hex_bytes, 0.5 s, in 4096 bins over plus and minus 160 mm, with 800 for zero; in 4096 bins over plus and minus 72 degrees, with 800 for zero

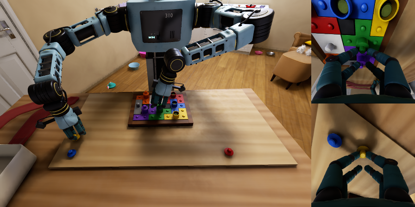R -343 477 355, 4 100 2, -53 0 85, 10, tips 19 -14 131, 19 13 131, -19 10 130, -19 -10 130. L -14 437 474, -32 95 -1, 4 0 -100, 19, tips 18 17 131, 19 -19 131, -19 -13 130, -19 14 130. Base. Camera 522, -3 67 74, 100 4 0

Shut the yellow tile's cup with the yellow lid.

7F98066C5800800800FFF80080F7F38007F27F38007F17FC80080E7FB7A77FB70A800800800D5F8008008008008008008007E580A80080E80A800800800
